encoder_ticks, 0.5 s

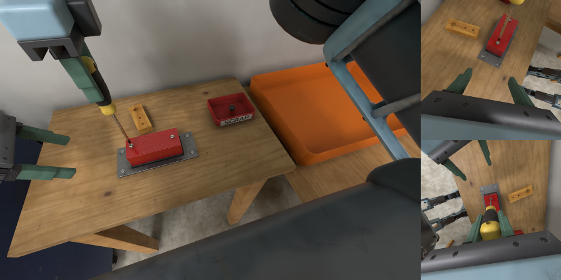R joints 142 -3 -85 69 110 -99 -15, 476 89 226, -1 4 -100, 100 2 -1, 31. L joints 137 69 -102 123 111 -58 -24, 450 205 108, 15 -55 -82, -96 -26 0, 80. Torso joints 367. Base. Camera 198 -22 399, 56 -17 -81, -30 -96 0
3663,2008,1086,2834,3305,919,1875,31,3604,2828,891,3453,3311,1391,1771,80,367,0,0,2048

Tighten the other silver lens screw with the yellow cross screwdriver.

3621,1995,1143,2816,3255,869,1173,0,3603,2829,890,3453,3311,1391,1771,80,368,0,0,2048
